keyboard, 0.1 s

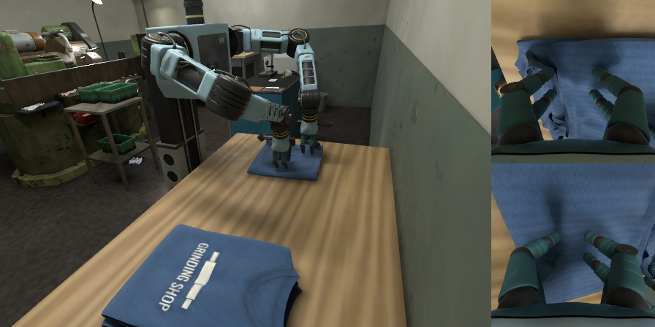R 118 499 927, 9 97 24, 34 -25 91, 30, tips 18 -23 131, 19 23 131, -19 23 131, -19 -23 131. L 242 482 1022, 7 98 19, -34 21 -92, 50, tips 19 33 131, 19 -33 131, -19 -33 131, -19 33 131. Base. Camera 536, -3 47 88, 100 6 0

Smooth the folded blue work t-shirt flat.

R> f4 L> f3
